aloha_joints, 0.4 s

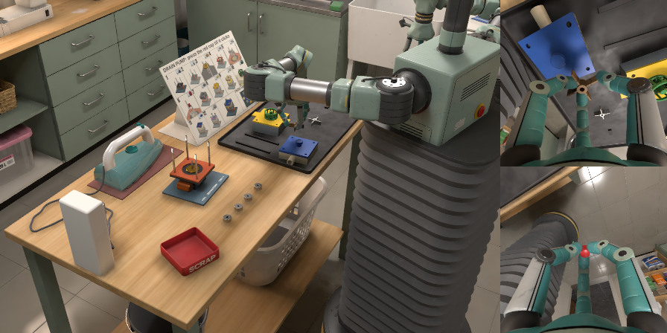R joints 102 82 -89 127 -124 123 -48, 334 -401 225, 0 0 -100, -63 -78 0, 9, tips 0 -11 147, 12 7 146, -11 6 147. L joints 87 26 -97 102 -125 99 75, 476 86 95, 0 0 -100, 88 47 0, 25, tips 0 29 146, 13 -10 143, -12 -10 143. Torso joints 432. Base. Camera -609 1332 1060, 60 -57 -57, -69 -72 0
[1.512, 0.449, -1.694, 1.784, -2.186, 1.731, 1.303, 0.18, 0.000, 0.029, 0.146, 0.013, -0.010, 0.143, -0.012, -0.010, 0.143, 1.783, 1.437, -1.553, 2.224, -2.159, 2.146, -0.835, 0.07, 0.000, -0.011, 0.147, 0.012, 0.007, 0.146, -0.011, 0.006, 0.147, 0.432, 0.000, 0.000, 0.000]

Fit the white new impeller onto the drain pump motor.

[1.487, 0.095, -1.677, 1.394, -2.168, 1.732, 1.291, 0.07, 0.000, 0.019, 0.143, 0.009, -0.003, 0.140, -0.010, -0.004, 0.141, 1.783, 1.437, -1.552, 2.226, -2.158, 2.146, -0.833, 0.00, 0.001, -0.006, 0.144, 0.003, 0.001, 0.141, -0.004, 0.004, 0.144, 0.432, 0.000, 0.000, 0.000]
